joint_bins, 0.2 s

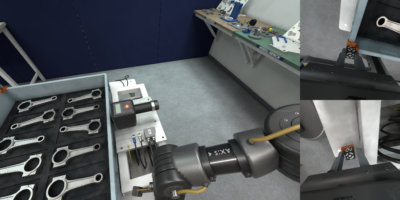R joints 91 47 -123 117 -60 -14 76, 413 -329 37, 0 0 -100, 99 -16 0, 40. L joints 109 44 -132 92 -71 19 -57, 489 424 142, -20 4 -98, -20 -98 0, 25. Torso joints 688. Base. Camera 389 -260 632, 59 -31 -75, -45 -89 1

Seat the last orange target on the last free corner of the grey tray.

128 128 128 128 128 128 128 0 128 128 128 128 128 128 128 0 128 128 128 128
